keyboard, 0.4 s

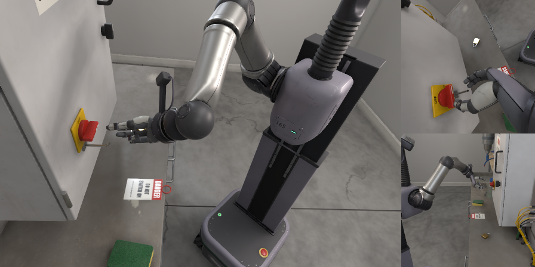R -140 388 406, -98 18 -4, 12 77 63, 40, tips 13 13 104, 20 66 105, 5 66 105, -9 34 55. Camera 1531, 8 68 73, 99 -11 0

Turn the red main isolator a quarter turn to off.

> a30 f6 s1 i1 l2
